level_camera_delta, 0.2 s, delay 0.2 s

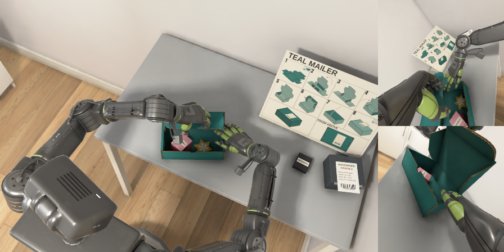R 185 1311 605, -9 99 13, -59 -16 79, 32, tips 55 104 74, 27 143 97, 7 158 96, -22 141 98, -40 123 85. L 39 1112 593, 8 100 3, -91 9 -40, 46, tips 15 -16 125, 21 -77 125, 4 -78 125, -13 -78 122, -28 -80 109. Base. Camera 2136, 1 88 48, 100 -1 0

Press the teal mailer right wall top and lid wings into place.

R497516493493496497485t500500500i500500500m494473525r519506493l500500500 L490523485508500480499t500500500i500500500m500501500r500500500l500500500 B500500500
